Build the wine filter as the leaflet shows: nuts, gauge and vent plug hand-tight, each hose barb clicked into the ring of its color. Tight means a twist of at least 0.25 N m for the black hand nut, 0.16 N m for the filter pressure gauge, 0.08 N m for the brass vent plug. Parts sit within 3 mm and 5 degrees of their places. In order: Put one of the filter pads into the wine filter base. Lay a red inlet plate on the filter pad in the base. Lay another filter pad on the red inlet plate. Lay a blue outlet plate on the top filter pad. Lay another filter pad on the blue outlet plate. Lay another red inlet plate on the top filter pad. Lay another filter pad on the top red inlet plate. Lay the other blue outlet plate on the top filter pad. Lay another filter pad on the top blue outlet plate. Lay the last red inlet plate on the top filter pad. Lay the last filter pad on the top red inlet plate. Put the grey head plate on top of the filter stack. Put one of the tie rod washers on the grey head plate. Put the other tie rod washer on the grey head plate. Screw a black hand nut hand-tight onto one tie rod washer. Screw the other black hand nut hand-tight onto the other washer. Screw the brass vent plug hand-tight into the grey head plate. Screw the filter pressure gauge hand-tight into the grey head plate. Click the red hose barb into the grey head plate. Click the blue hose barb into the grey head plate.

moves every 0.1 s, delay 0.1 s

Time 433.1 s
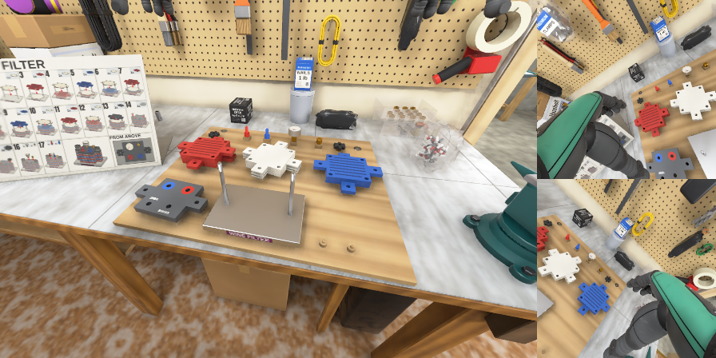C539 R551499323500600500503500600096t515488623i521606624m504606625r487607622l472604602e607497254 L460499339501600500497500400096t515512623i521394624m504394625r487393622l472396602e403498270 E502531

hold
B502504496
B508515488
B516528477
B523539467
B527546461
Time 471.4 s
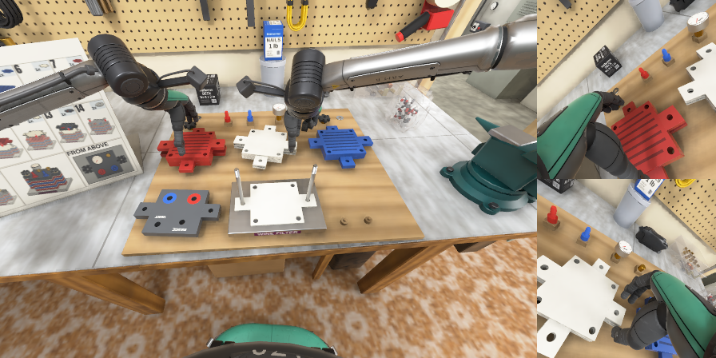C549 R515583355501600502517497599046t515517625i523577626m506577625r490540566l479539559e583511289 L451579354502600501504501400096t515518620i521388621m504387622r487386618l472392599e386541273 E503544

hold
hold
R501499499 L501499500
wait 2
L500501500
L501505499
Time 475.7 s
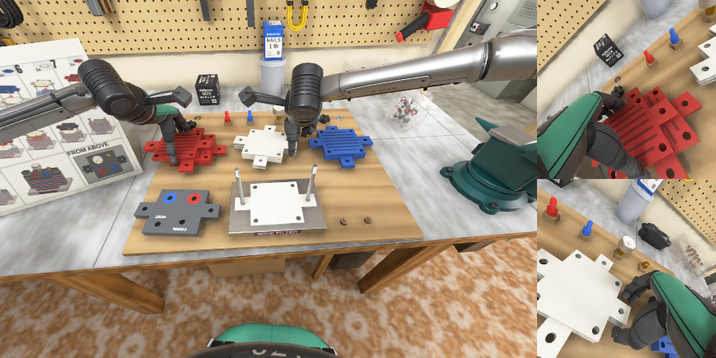C549 R515587355501600503517497599046t515517625i523577626m506577625r490540566l479539559e583513290 L443586354502600501504501400096t516512623i521395624m504395625r487395621l472400605e382542268 E503544

Rm500490500
Rt500505500i500494500m500495500
Ri500496500m500497500
Rt500503500i500496500m500498500
Rt500503499i500499499m500497499
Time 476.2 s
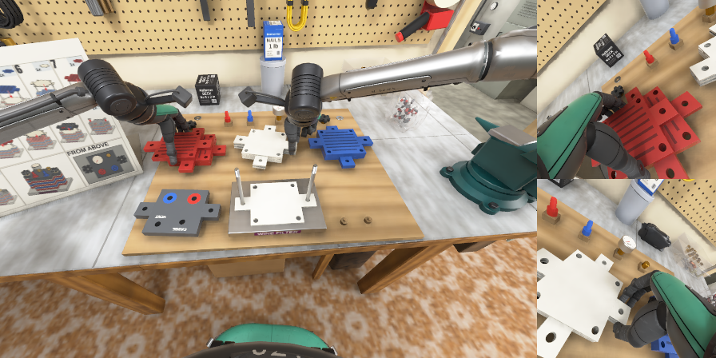C549 R515587355501600503517497599030t515523624i523569626m506568625r490540566l479539559e583513290 L443586354502600501504501400096t516512623i521395624m504395625r487395621l472400605e382542268 E503544

Rt501508498i500497499m500495498r500501498l500500498 Lt499491503i499503502m500504501r500502501
Rt501513497i499495499m500493498r500500497
Rm500494498l501500497
Rt501513497i499493499m500492498r500500497
Rt501513497r500500497l501501498 Lt499490503r501501500
Rr500500497l500500498
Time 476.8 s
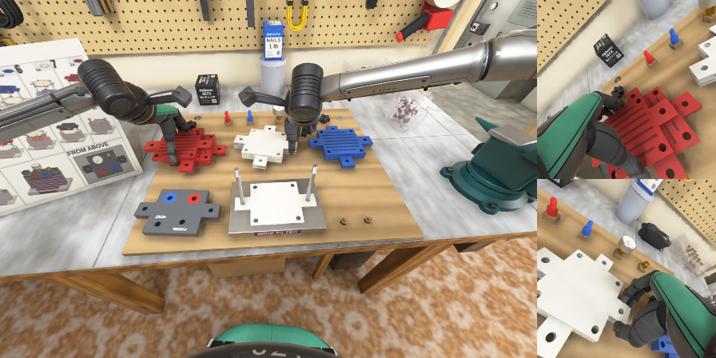C549 R515587355501600503517497599027t515524624i523567625m506567625r490540562l479539556e583513290 L443586354502600501504501400096t516513622i521394624m504395625r487395622l472400605e382542268 E503544

Rr500500497l500500498
hold
Rt500514497r500501497l500501498
hold
hold
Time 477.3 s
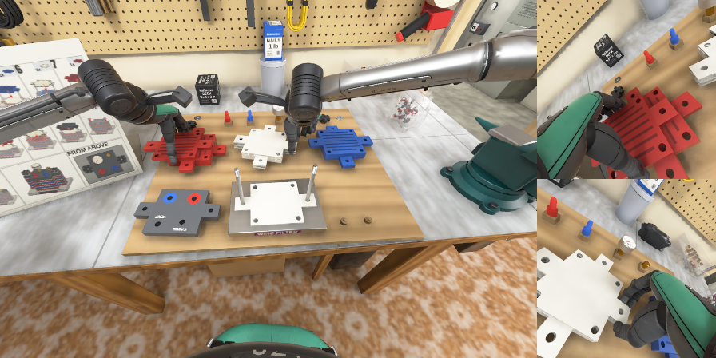C549 R515587355501600503517497599027t515524624i523567625m507566625r491540558l479540553e583513290 L443586354502600501504501400096t516512623i521394624m504395625r488395621l472400605e382542268 E503544

Rr499501499l500501498
hold
R499500501
Rt501514497r500502499
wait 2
R500497500 L500500500i500504501r499502500e500496501
R500493500 L500496500
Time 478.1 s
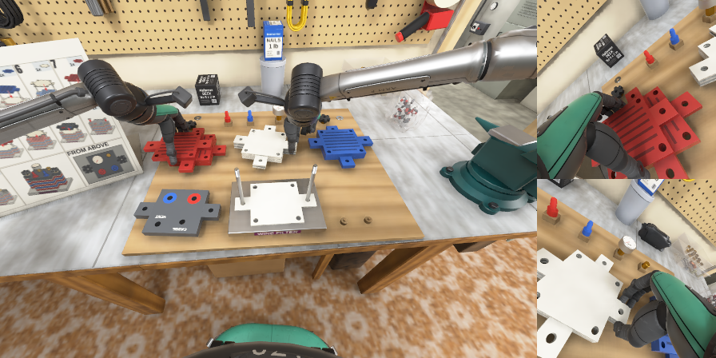C549 R515587356501600503517497599027t515524624i523567625m507566625r490543556l478541551e583513290 L443586354502600501504501400096t516512623i521394624m504395625r488395621l472400605e382542268 E503544

R500488500 L500490500
R502484499500499500500 L501482499
R511482494500498501500 L505472496
R522481488500497501500 L511465493
R532480484500496501500 L522465486
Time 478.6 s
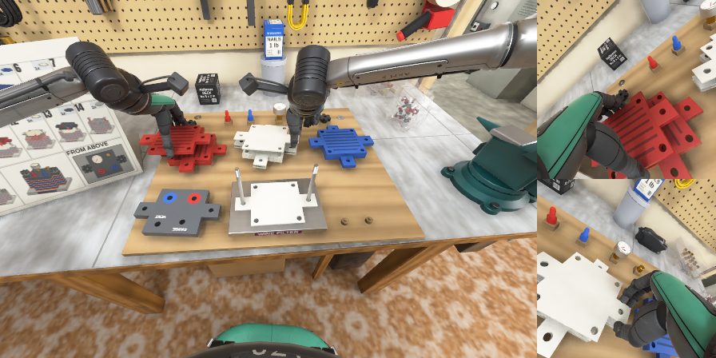C549 R517581354500600502515498599027t515524624i523567625m507566625r490543556l478541551e586510287 L444579353502600501504501400096t515512623i521395624m504395626r487395621l472400605e382540268 E503544

R538481481500495501500 L532469479500499500500
R541481480500494501500e542498465 L539477474
R541480479500494502500e540500461 L541483472
R540480479500494502500 L542486471
R540481480500494501500 L542487471
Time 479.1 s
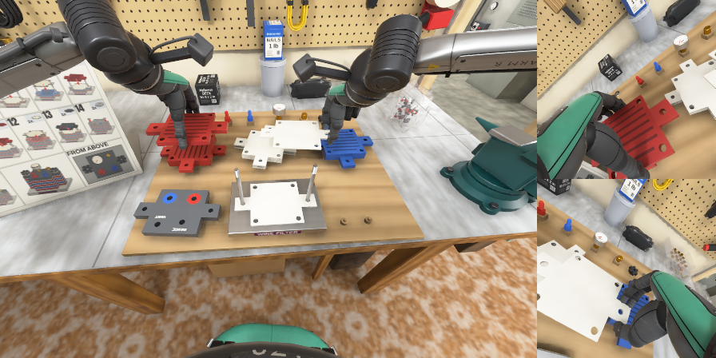C549 R537570345498600504506497600027t515524624i523567625m507566625r490543556l478541551e607509271 L460565342502600501505501400096t515512623i521395624m504395626r487395621l472400605e387537275 E503544

R540481480499494501500 L543487472500499500500e526490527
R540481481499494501500 L543486472
R536483482499495501500 L542486471
R531485485500496501500 L542486471e534476523
R523488489500497500500 L542487472e534462518
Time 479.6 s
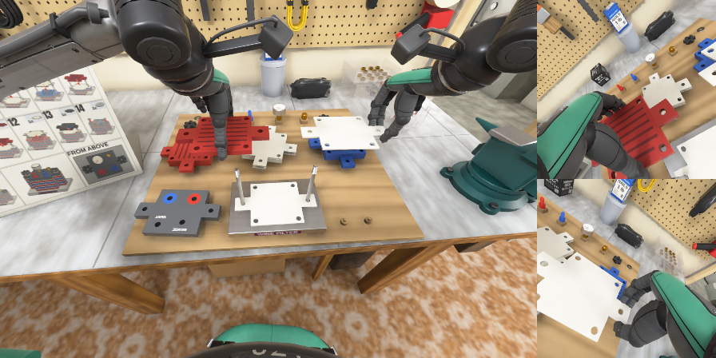C549 R558560334495600503496497600027t515524624i523567625m507566625r490543556l478541551e623518248 L483557326502600502506502400096t515512623i521395624m504395626r487395621l472400605e401532290 E503544

R515492492499498500500 L540487473500499500500
R507497496 L536493475r500503501e534459507
R502499499 L531499479e527457500
L518507488e516474498
L507512495e507493500
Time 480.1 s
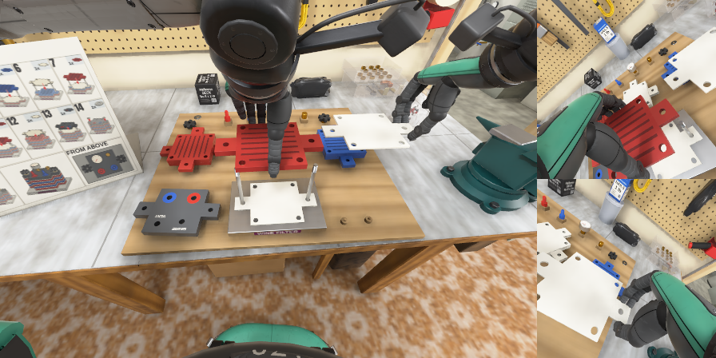C549 R565557331494600502492497600027t515524624i523567625m507566625r490543556l478541551e626522241 L503553312501600502506502400096t515512623i521395624m504395626r487396621l472400605e419512296 E503544

L500510499e501500500
L499503500
hold
R501500500
hold
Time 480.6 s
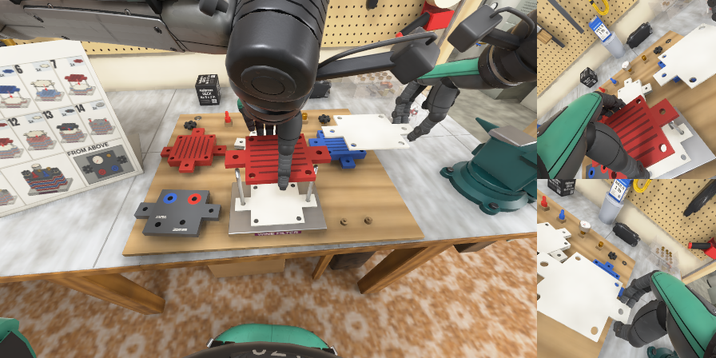C549 R565557331494600503492497600027t515524624i523567625m507566625r490543556l478541551e626522241 L505557311502600501506501400096t515512623i521395624m504395626r487396621l472400605e421510296 E503544

L500502500499500500500
L500505499
L500507499499500501500
L500506499499501501500
hold
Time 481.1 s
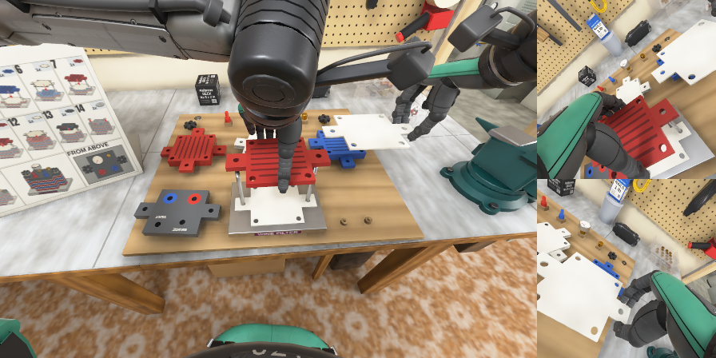C549 R565557331494600503492497600027t515524624i523567625m507566625r490543556l478541551e626522241 L505559311501600500506500400096t515512623i521395624m504395626r487396621l472400605e421511296 E503544

hold
hold
L499502499
L499505499
L499507500
L500506500
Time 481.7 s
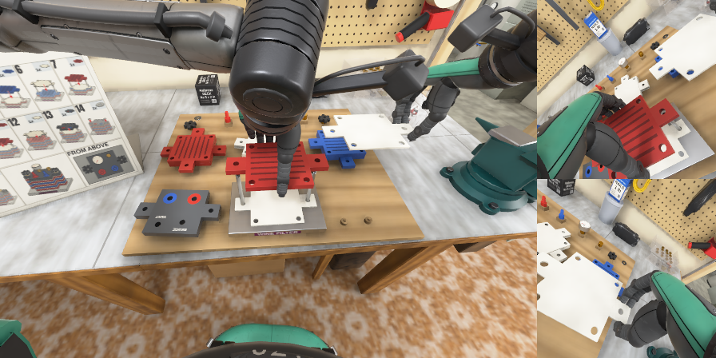C549 R565557331494600503492497600027t515524624i523567625m507566625r490543556l478541551e626522241 L505561310501600500505499400096t515512623i521395624m504395626r487396621l472400605e420512296 E503544

hold
L500501499
hold
hold
L500504501
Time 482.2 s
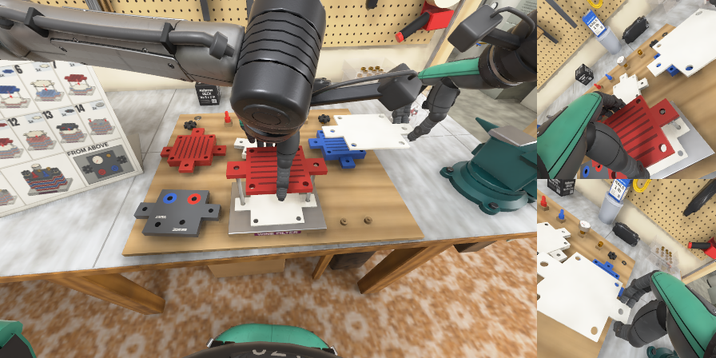C549 R565557331494600503492497600027t515524624i523567625m507566625r490543556l478541551e626522241 L505563310501600499506499400096t515512623i521395624m504395626r487396621l472400605e420513297 E503544

L500509501
L501515500
L501519499
Ri500495499m499492497 L500522499
L500523500t500492502i501504501r500502500
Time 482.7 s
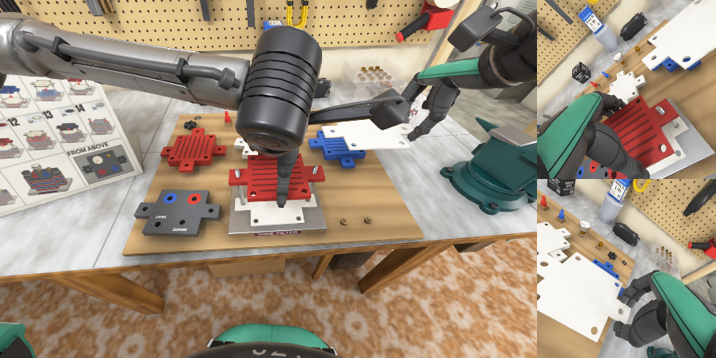C549 R565557331494600503492497600027t515524624i523567625m507566625r490543556l478541551e626522241 L505569311501600499506499400096t515512623i521395624m504395626r487396621l472400605e421516298 E503544

L500523500501500500500
L500523499e501508503
L500522499e502506502
L500519500t500493502i500502501m500502500
L500514500t500498501i500501500m500501500r500501500
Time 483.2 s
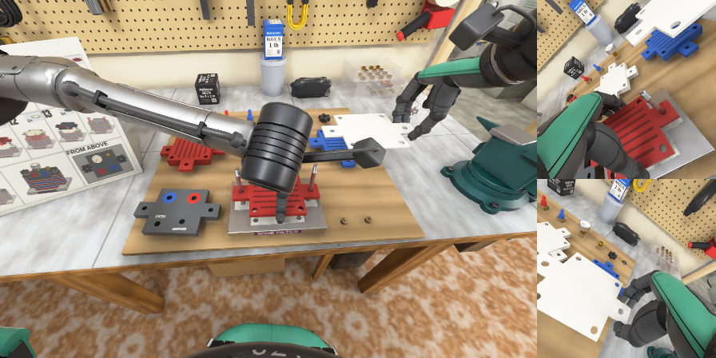C549 R565557331494600502492497600027t515524624i524567626m506566625r490543556l478541551e626521241 L505580310501600500506500400096t515512623i522395624m504396626r487396621l472400605e422521299 E503544

L500514499t500501500i500500499m500499500r500499500
L500506500t500501500i500499499m500499500r500498500l500499499
Lt500501500i500497499m500498500r500497500l500498499
Lt500502500i500497499m500497499r500497500l500497499
Lt500505498i500494497m500494497r500494497l500494496
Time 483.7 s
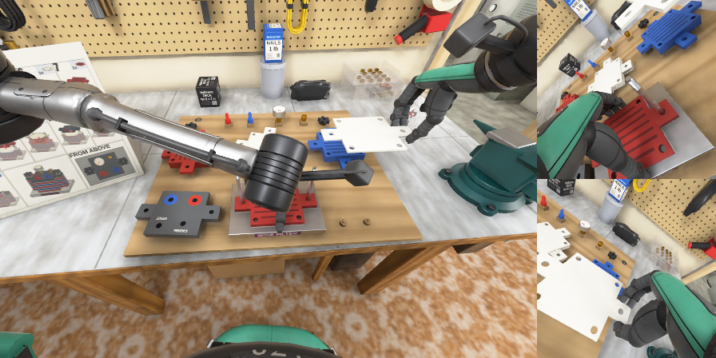C549 R565558331494600502492497600027t515524624i524567626m506566625r490543556l478541551e626522241 L505588311501600500506500400096t515514622i522394623m504394626r487393621l472399604e423525300 E503544

Lt500508496i500491495m500492496r500492496l500492494
Lt500506496i500493496l499491494
Lt500502498i499498499r501497498l499492495
Lt501499500i499502501l499496497
Lt500499500i500502501
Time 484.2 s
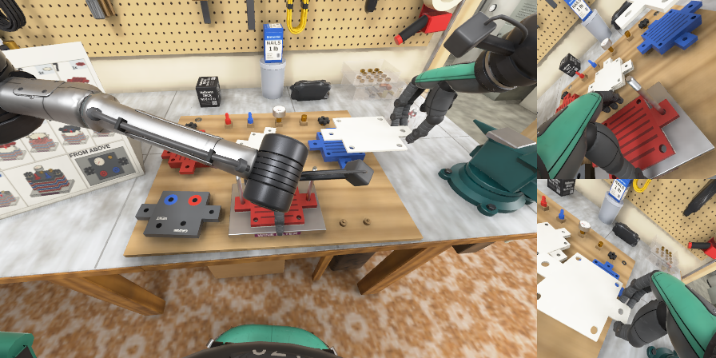C549 R565558331494600503492497600027t515524624i524567626m506566625r490543556l478541551e626522241 L505588311501600500506500400096t515521618i521385618m503386622r487385617l472390598e423525300 E503544

L500498500
L500492500
R499500499 L498484500
R493500497 L491475501
R485500494 L481469502
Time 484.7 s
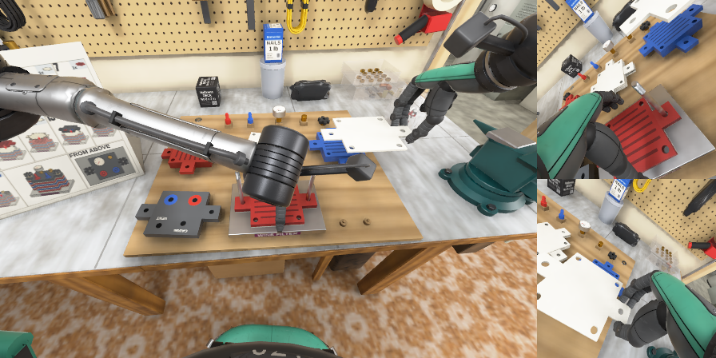C549 R565558331494600503492497600027t515524624i524567626m506566625r490543556l478541551e626522241 L505585311501600500506500400096t515520618i521387619m503385621r488385617l472389597e422523300 E503544

R474500489 L466472504
R465500485 L454479506499499501500e453494473
R457500482500499500500 L449482507e449496466
R453500480 L449482507
R452501479 L449483507
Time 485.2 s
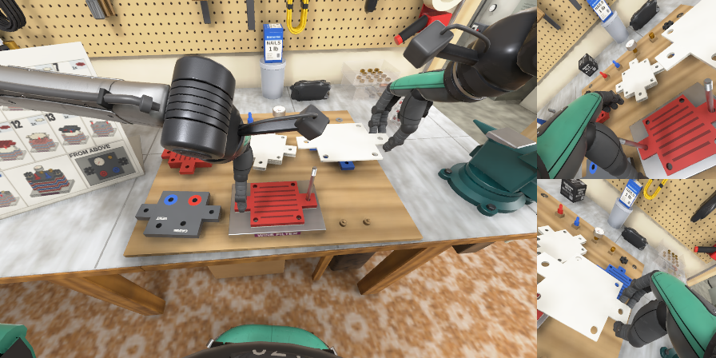C549 R550559325494600503492497600027t515524624i524567626m506566625r490543556l478541551e623517247 L486572314500600500506500400096t515520618i521387619m503385621r488385617l472389597e401519288 E503544

R453501480e480474526 L449483507
R457501482 L449483507
R463501484 L450483507
R474504489 L453484507
R485506493 L459486506
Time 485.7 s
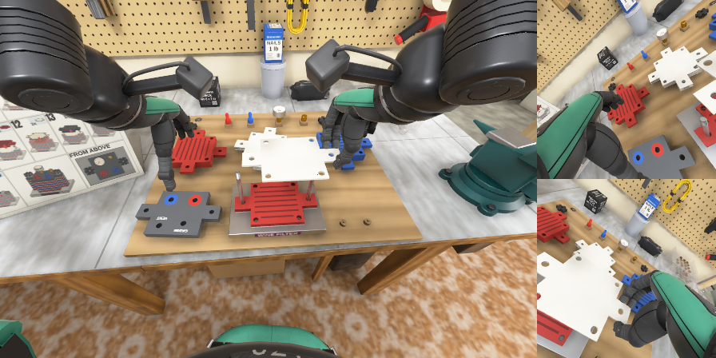C549 R526559315494600503492497600027t515524624i524567626m506566625r490543556l478541551e613505261 L459563318500600500506500400096t515520618i521387619m503385621r488385617l472389597e380525263 E503544

R494504497 L469489505
R499501499 L480493503
R500499500500500501500 L490496502
L497498501500500500500
hold
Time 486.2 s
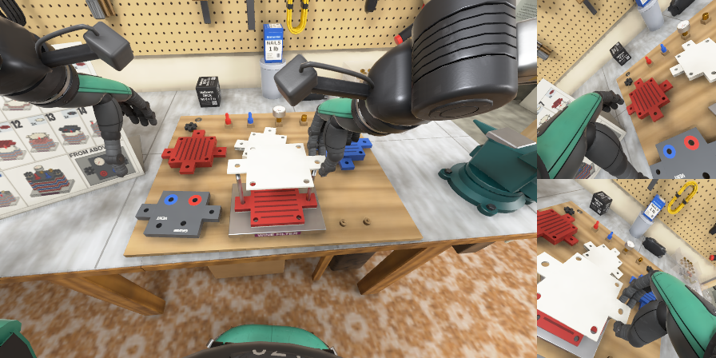C549 R522561313494600503492497600027t515524624i524567626m506566625r490543556l478541551e610504264 L444558320500600500506500400096t515520618i521387619m503385621r488385617l472389597e374529250 E503544

hold
R501502500
R501504500500499501500
R500503500
hold
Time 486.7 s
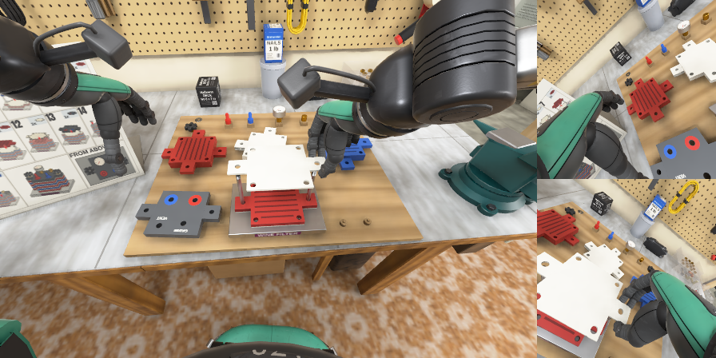C549 R522562313493600503491497600027t515524624i524567626m506566625r490543556l478541551e610504263 L444557320500600500506500400096t515520618i521387619m503385621r488385617l472389597e375529250 E503544

hold
hold
R499502500
R499505500
R500506499
R500506499
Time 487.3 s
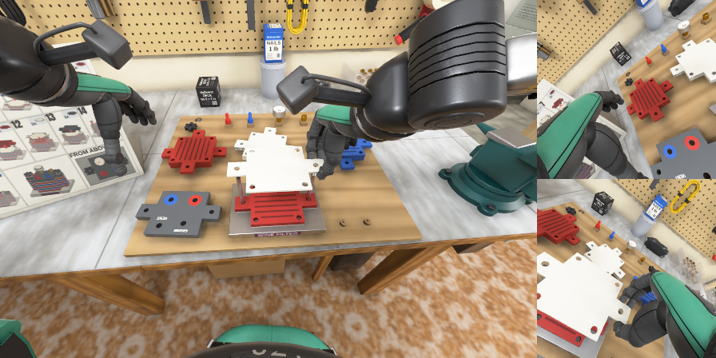C549 R522563313493600503491497600027t515524624i524567626m506566625r490543556l478541551e610505264 L444557320500600500506500400096t515520618i521387619m503385621r488385617l472389597e375529250 E503544

hold
R500501500
hold
Ri499494498
R500500500
R500504500
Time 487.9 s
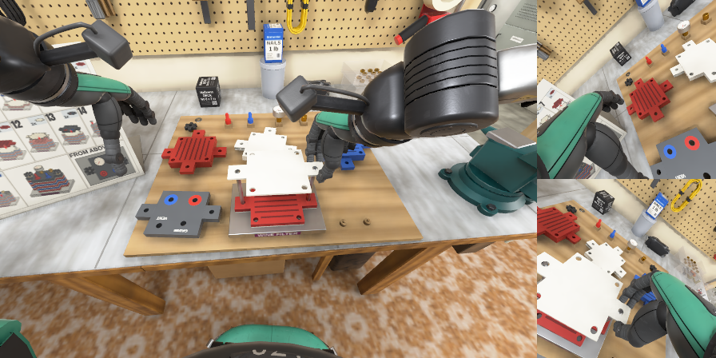C549 R522565313493600503491497600027t515524624i524567626m506566625r490543556l478541551e610505264 L444557320500600500506500400096t515520618i521387619m503385621r488385617l472389597e375529250 E503544

R500510500
R500516500e499501503
R500520500
R500522499
R500524499
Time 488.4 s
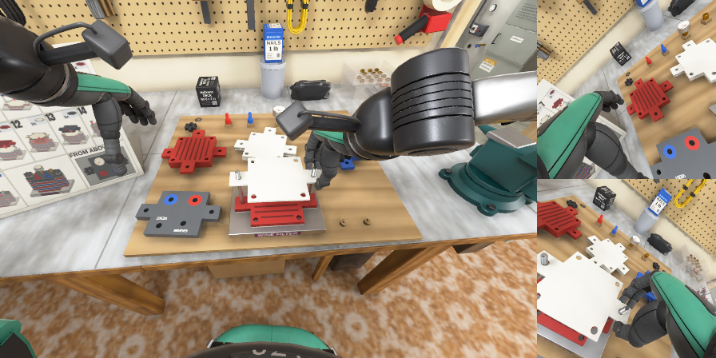C549 R522571313493600503491497600027t515524624i523567625m506566625r490543556l478541551e610506266 L444557320500600500506500400096t515520618i521387619m503385621r488385617l472389597e375529250 E503544

R500522500
R500520500
R500516500
R500512499
R500506500
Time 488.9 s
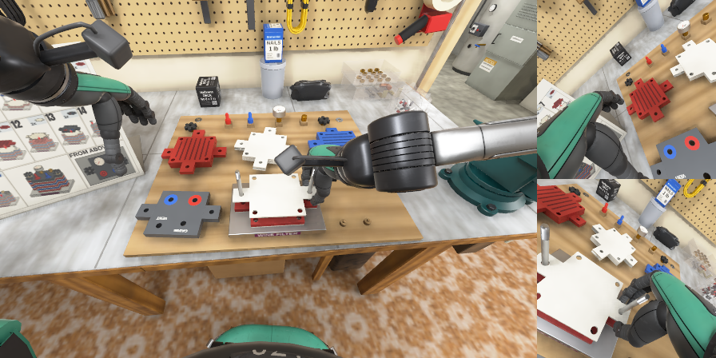C549 R522583313493600502491497600027t515524624i523567625m506566625r490543556l478541551e609511270 L444557320500600500506500400096t515520618i521387619m503385621r488385617l472389597e374529250 E503544

Rt500510498i500496499m500494498
Rt500504500i500499500m500498500
Rt500499500i500501500m500501500
Rt500499500
Rt500499500i500502500m500502500
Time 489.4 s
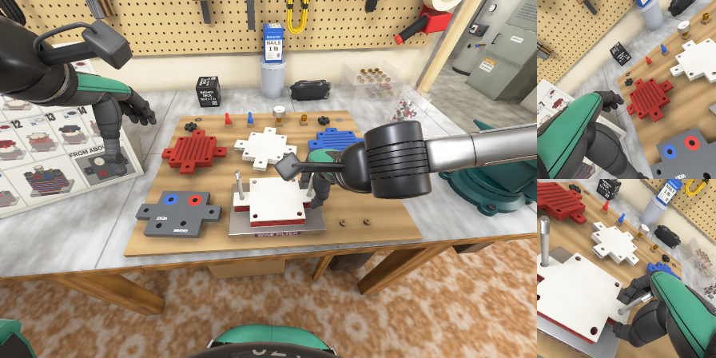C549 R522584313493600503491497600029t515523625i524568625m506567626r490543556l478541551e609512271 L444557320500600500506500400096t515520618i521387619m503385621r488385617l472389597e374529250 E503544

Rt500498500i500503500m500503500
Rt500495500i500506500m500507500r500499501l500499501
Rt500494500i500507500m500508500r500499502l501497503
Rt500496500i500506500r500498506l500498505
Rm500503500r500499504
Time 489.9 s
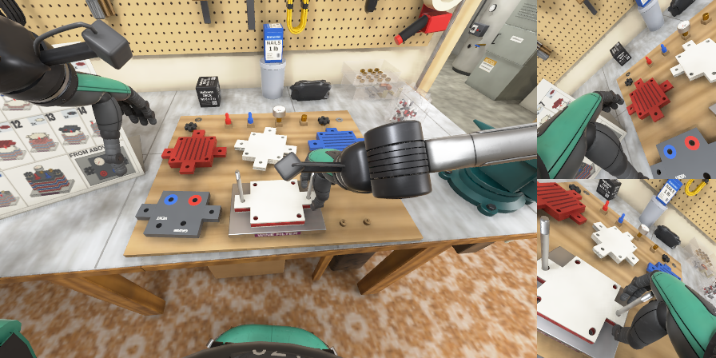C549 R522584313493600503491497600041t515518625i524574625m506574626r490542557l478540552e609512271 L444557320500600500506500400096t515520618i521387619m503385621r488385617l472389597e374529250 E503544

Rr500499507l500500502
Rl500501503
Rr500499503
Rr500500501l500501503
Rr500500501
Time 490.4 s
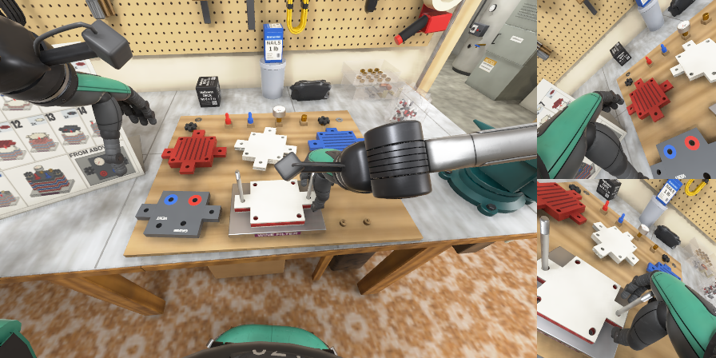C549 R522584313493600503491497600046t515516625i524577625m506577626r490540565l478540558e609512271 L444557320500600500506500400096t515520618i521387619m503385621r488385617l472389597e374529250 E503544

Rl501500501
Rl501499501
R500499499 L500499500
R501493500 L501492500
R503486500500500499500 L505486501t500498501i500501501m501502500r500502501l500501501
R512483500499501496500 L519492507t500497501i499500500m501503500
R523483501498503494500 L533502513t500493503i500502501m500504501e516484536
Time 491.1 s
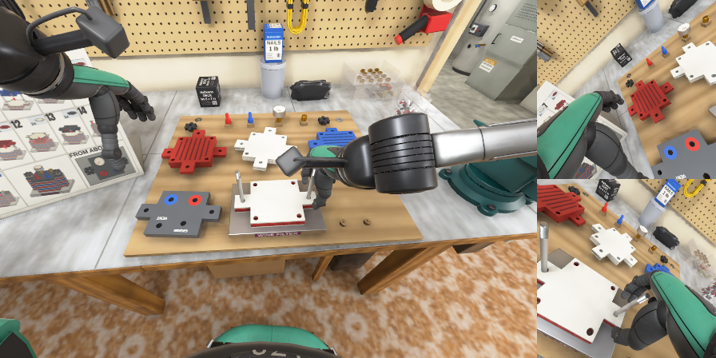C549 R522581313493600503491497600046t515516625i524577625m506577626r490540566l479539560e609511269 L444554320500600500506500400096t515520619i521387620m504386621r488385617l472389597e375528252 E503544

R535484502498502495500 L544510518t500499500i500499500m499500500e523482545
R543485501 L549512519t500497501i500502501m499500500e528486548
R547485500499500499500 L551514519t500503499i500500501m500498500e533488547
R548484500 L551514518i500501500
R547483501 L550513519
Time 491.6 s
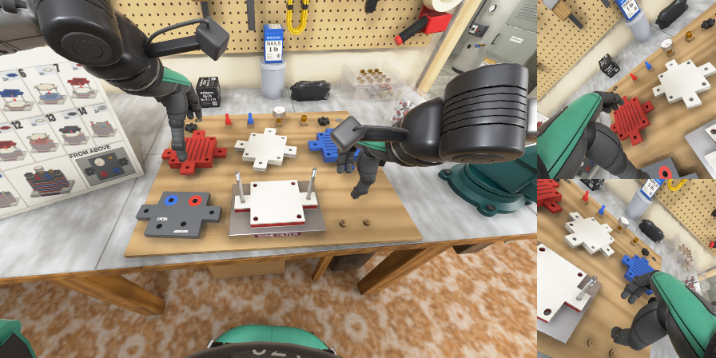C549 R541573313500600500493500600046t515516625i524577625m506577626r490540566l479539560e621515252 L467559329500600499506499400096t515516620i521388621m503388622r488387617l472390598e388520275 E503544

R546484501 L549514519
R542486501 L549514519501500499500i500499500e544497532
R537488501 L550514519e545497528
R528490501 L550513520
R519492500 L550513520502500499500
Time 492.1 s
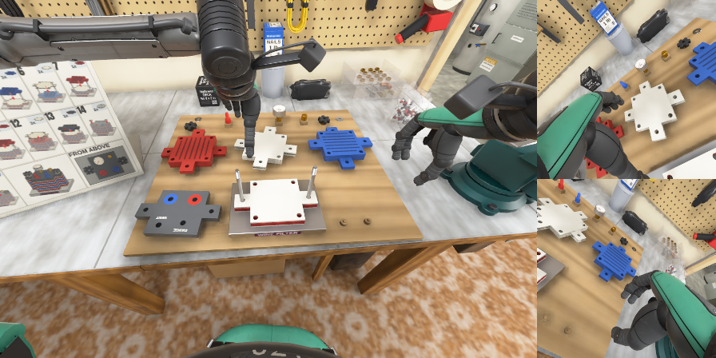C549 R565565314500600500493500600046t515516625i524577625m506577626r490540566l479539560e629530231 L494567339500600499506499400096t515518619i521387620m504387622r488387617l472390598e411518294 E503544

R510498499 L549515520
L549514520
L550513520e553507510
L550514520e552506505
L550513520
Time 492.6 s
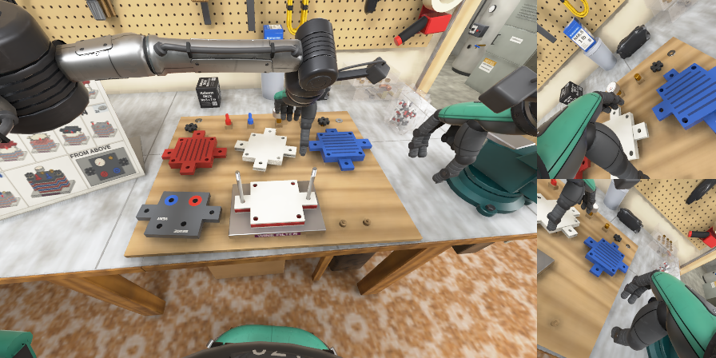C549 R570563314500600500493500600046t515516625i524577625m506577626r490540566l479539560e629533228 L521574350501600500506500400096t515518619i521387620m504387622r488387617l472390598e439522303 E503544

L550512519e555519498
L546512517e552523494
L539512516502500499500
L526512512
L514512507
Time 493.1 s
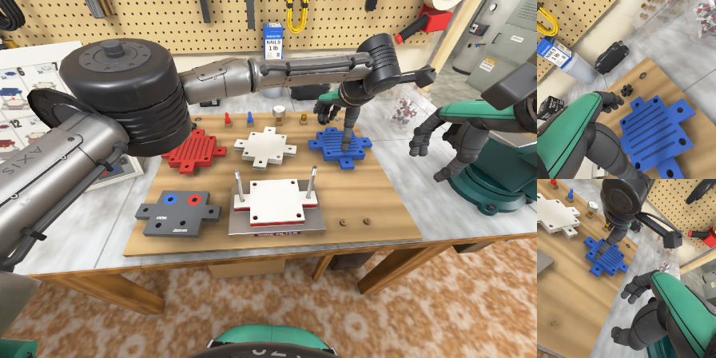C549 R570563314500600500493500600046t515516625i524577625m506577626r490540566l479539560e629533228 L546581359501600500506500400096t515518619i521387620m504387622r488387617l472390598e467530301 E503544

L505507503
hold
hold
hold
L499506498
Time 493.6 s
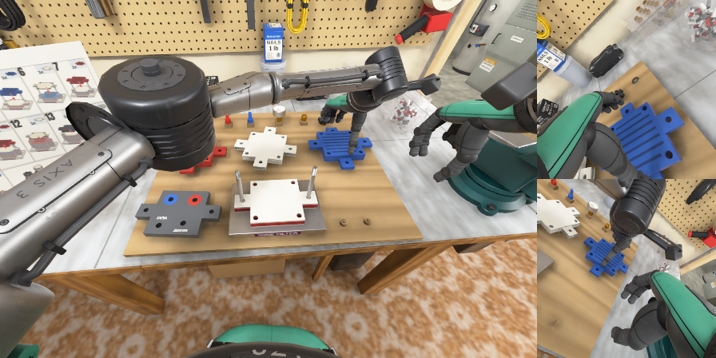C549 R570563314500600500493500600046t515516625i524577625m506577626r490540566l479539560e629533228 L550584361501600501506501400096t515518619i521387620m504387622r488387617l472390598e473532299 E503544

L498511495t500498502i500504502m500504502r500501501l500507505
L499514496t500492504i500509504m500509503r500507504l500508505e497512501
L500512499t500488505i500512505m500513503r500511504l500507504e497513499
L500508499t500495502i500502501m500501501r500508503l500502501
Lt500493501i500501500m500499500
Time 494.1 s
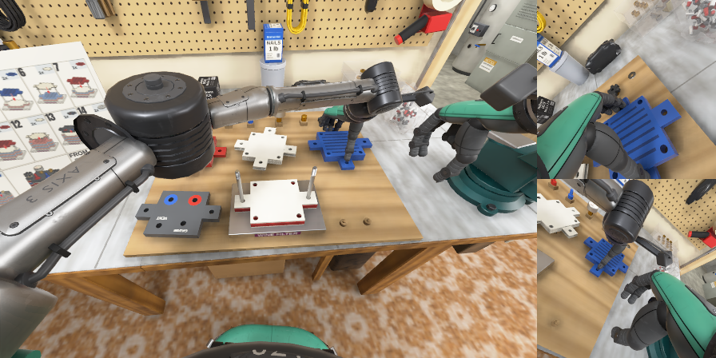C549 R570563314500600500493500600046t515516625i524577625m506577626r490540566l479539560e629533228 L550590360502600501506501400096t515513623i521395624m504394624r488393621l472398603e472536300 E503544

Lt500492502
Lt500492502i500504502m500502501l500501501
Lt500490503i500507503m500506502l501502502
L499503501l501504502
L497501500
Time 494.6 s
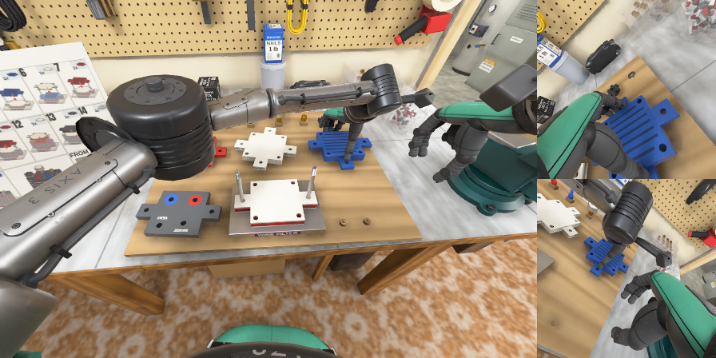C548 R570563314500600500493500600046t515516625i524577625m506577626r490540566l479539560e629533228 L550590359502600502507502400096t515512623i521395624m504393625r488395621l472398604e471537300 E503544

L494498500e491503502
L485498500499500500500
L479499499t500492502i500504501m500502500
R499499500 L481502498t500497501i500501500m500501500r500501500
L488504498t500501500i500499500m500499500r500499500l500499500
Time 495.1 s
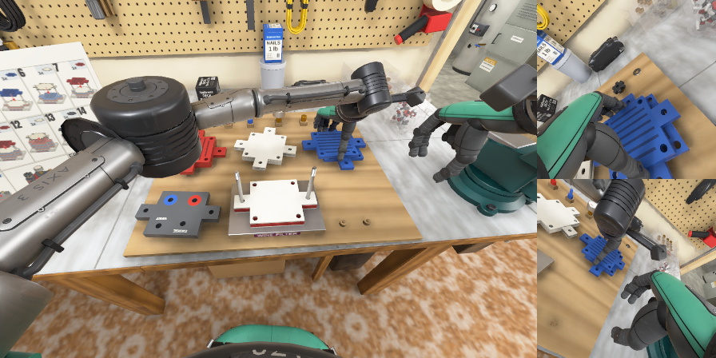C549 R570563314500600500493500600046t515516625i524577625m506577626r490540566l479539560e629533228 L544589359502600501506501400096t515512623i521396625m504396626r488396622l473401605e465537302 E503544

L494504499i500498500m500498500r500498500l500498499
Lt500496501i499501500m501500500r500503500l500496498
L500504500t500491503i499505502m500502500r500506500l500501500
L500504500t500488504i500506502m500503500
Lr500501500
